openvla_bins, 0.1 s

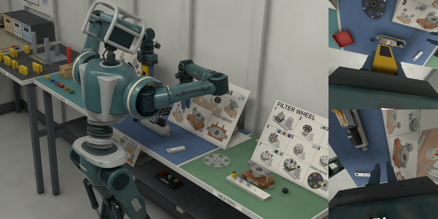R 105 -16 2537, -1 91 42, 77 -27 59, 18. L -83 -171 2578, 0 91 42, 64 32 -69, 42. Base. Camera 1193, 1 -91 -42

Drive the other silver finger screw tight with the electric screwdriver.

128 128 128 128 128 128 41 128 128 128 128 128 128 74 128 128 128
